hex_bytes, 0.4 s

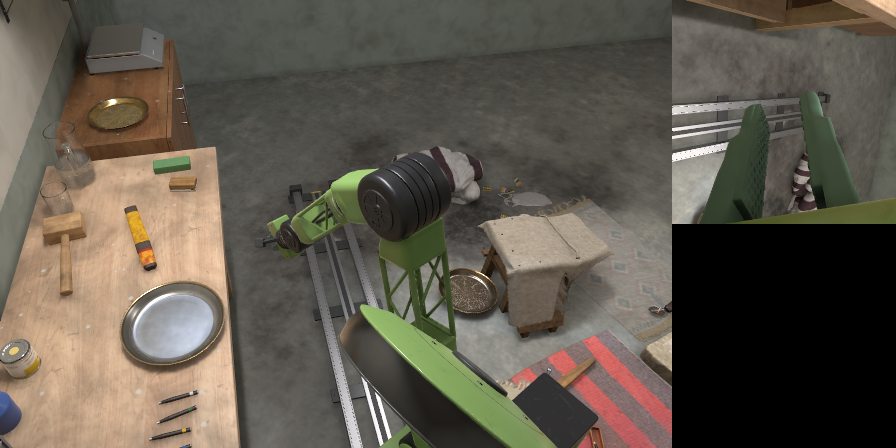R -182 1107 1078, -42 73 54, -45 -68 57, 24. Base. Camera 2013, 0 69 72, 100 0 0

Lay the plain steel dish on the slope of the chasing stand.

800800800800800800C5F50E985A3B
